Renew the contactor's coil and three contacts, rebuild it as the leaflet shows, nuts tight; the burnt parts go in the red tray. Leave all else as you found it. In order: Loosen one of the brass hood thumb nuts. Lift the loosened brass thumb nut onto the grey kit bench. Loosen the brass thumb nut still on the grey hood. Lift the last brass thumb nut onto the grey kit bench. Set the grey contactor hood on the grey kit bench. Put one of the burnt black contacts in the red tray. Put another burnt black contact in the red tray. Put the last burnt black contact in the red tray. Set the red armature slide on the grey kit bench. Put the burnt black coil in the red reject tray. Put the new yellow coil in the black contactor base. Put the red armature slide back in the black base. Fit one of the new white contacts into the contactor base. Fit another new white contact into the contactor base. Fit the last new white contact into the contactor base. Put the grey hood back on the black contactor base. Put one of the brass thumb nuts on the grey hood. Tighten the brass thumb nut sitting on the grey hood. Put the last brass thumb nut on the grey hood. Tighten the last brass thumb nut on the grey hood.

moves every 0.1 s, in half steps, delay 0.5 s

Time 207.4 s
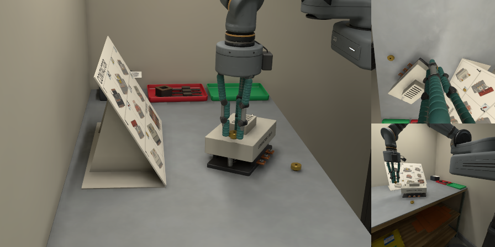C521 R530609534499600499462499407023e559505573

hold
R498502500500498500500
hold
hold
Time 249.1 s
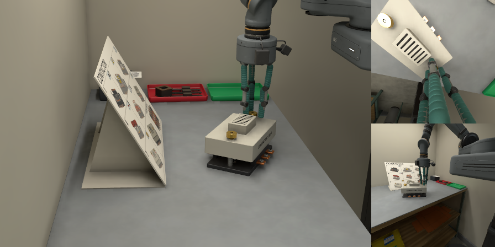C521 R547618584500600500405500530032e565491603

R500500500500380500500
R500500500500380502500
R500500500500388502500
R500500500500430500500
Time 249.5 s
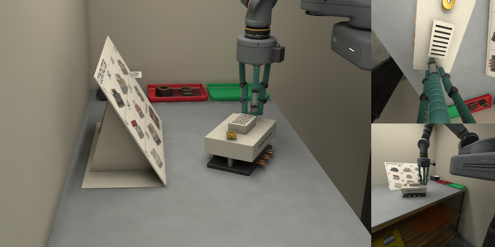C521 R547618584500600500417500444032e565491603

hold
hold
hold
R500500500500516500485
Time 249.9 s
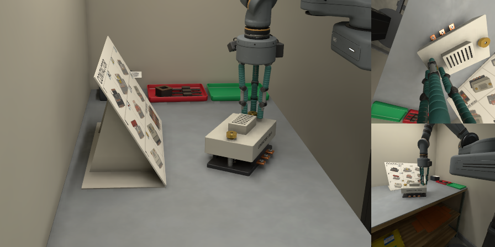C521 R547618584500600500492500400032e565491603

R500500500500536500500
R500500500500570500500
R500500500500602500500e504502506
R500500502500618500500
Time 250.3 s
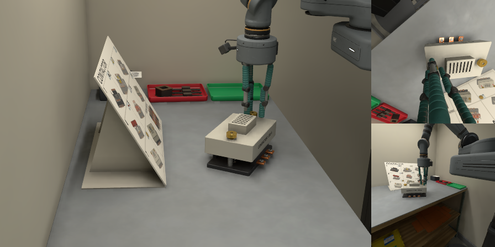C521 R547618584500600500523500403032e565491603

R500500502500620500500
R500500502502620498492
R502500502500620498500
R502500502500620500500
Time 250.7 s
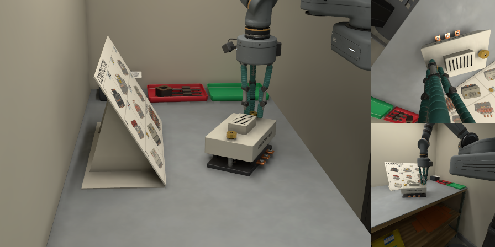C521 R547618584500600500495500400025e565491603

R502500500500620500500
R502500500500620498500
R502500500500620498500
R502500500500620500500e504500504
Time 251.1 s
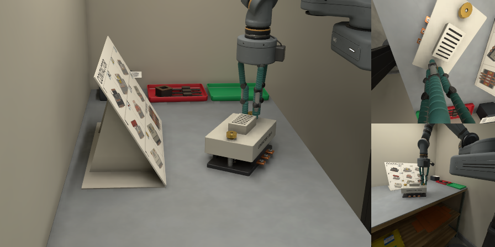C521 R547618584500600500420500441024e565492603

R502500500500620500500
R502498500500620500500
R502498500500620498500
R502498500500620500500
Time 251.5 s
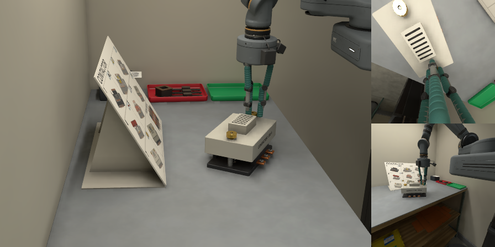C521 R547618584500600500403500526023e565491603

R502498500500620500500
R500498500500620500500
R500498500500620500500
R500498500498620500500
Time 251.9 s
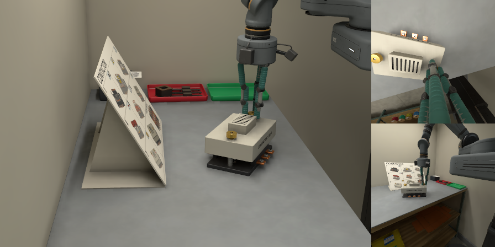C521 R547618584500600500460500592023e565492603

R500498500500618500500
R500498500500620500500e502504504
R500498500500620500500
R500498500500620500500
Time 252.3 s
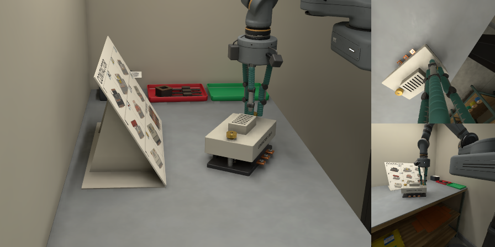C521 R547618584500600500547500588023e565491603

R500498500500612500500
R500498500500570500500
R500498500500526500500
hold
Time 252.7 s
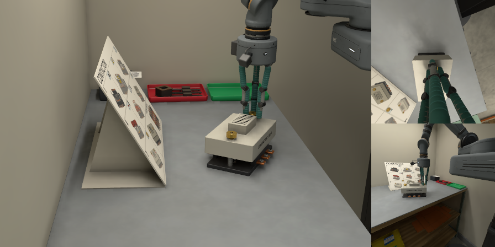C521 R547619584500600500598500519023e565492603

hold
hold
hold
hold
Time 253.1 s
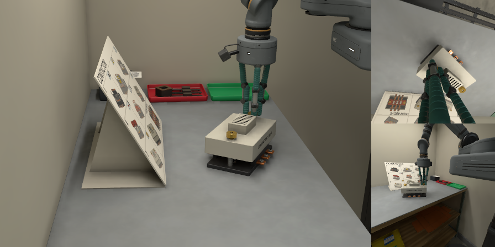C521 R547619584500600500585500447023e565492603

R500496500
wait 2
R500496500500484500510
R500496500500464500508
R500496500500430500500
R500500500500398500500
R500502500500382500500
R502500500500380500500
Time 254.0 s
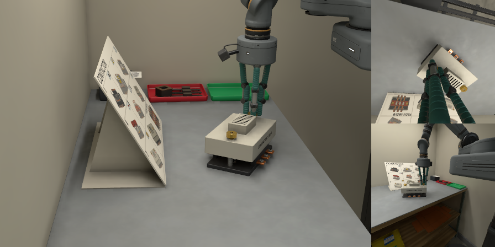C521 R547619584500600500584500446023e565492603

R502500500500380500500
R500500502500380500500
R498500502500380500500
R498500500500382500500
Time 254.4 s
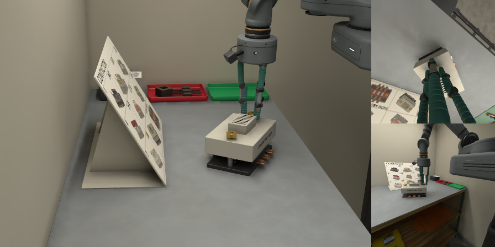C521 R547618584500600500600500492032e565491603

R500500500500380500500
R502500500500380500500
R500500500500380500500e502502504
R500500500500380498500
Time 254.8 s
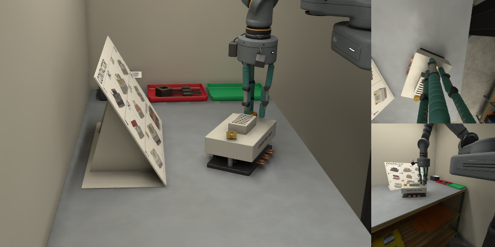C521 R547618584500600500568500574032e565491603

R500500500500380498500
R500500498500382500500
R500500500500380500500
R500500500500380500500
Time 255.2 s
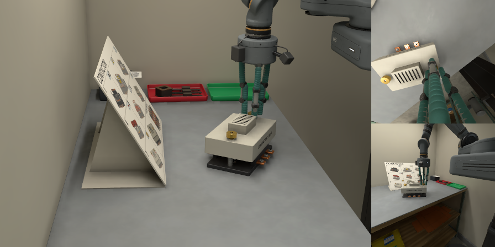C521 R547618584499600500485500599032e565491603

R500500500500380500500
R500500500500382500500
R500500500500380500500
R500500500500380500500
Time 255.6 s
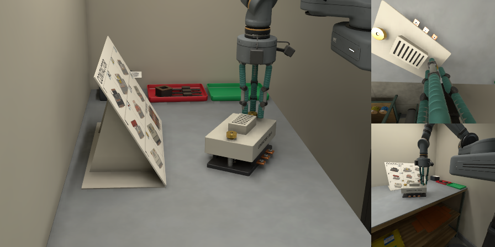C521 R547618584500600500414500550032e565491603

R500500500500380500500
R500500500500382500500
R500500500500382500500
R500500500500390500500
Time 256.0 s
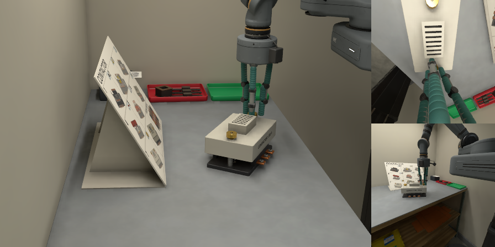C521 R547618584500600500407500464032e565491603

R500500502500430500500
R500500502500474502500
hold
hold
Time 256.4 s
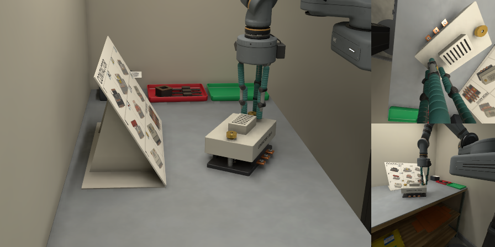C521 R547618584500600500470500405032e565491603

hold
hold
R498500498
R498502498
